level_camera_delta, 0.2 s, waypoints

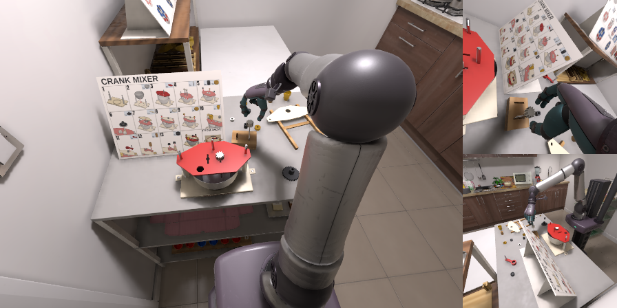R 78 481 560, 0 100 0, -83 0 56, 36, tips 15 21 125, 24 72 125, 7 72 125, -10 40 66, -21 39 59. Base. Camera 634, 0 78 62, 100 0 0

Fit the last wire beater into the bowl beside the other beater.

R494508501500499501499t500500500i500500500m500500500r500500500l500500500
